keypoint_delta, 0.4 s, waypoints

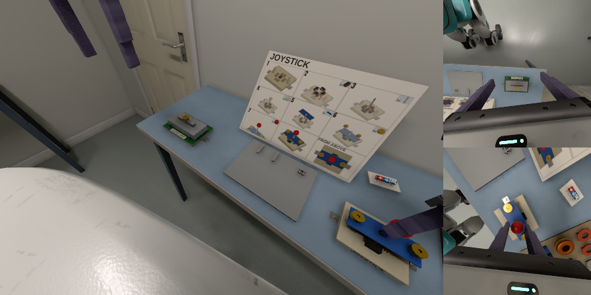R 372 345 83, 0 100 0, 97 0 23, 41. L -241 114 364, 0 100 0, -89 0 45, 128. Base. Camera 444, 0 75 66, 100 0 0

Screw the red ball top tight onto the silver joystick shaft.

R500500500504500501496500498
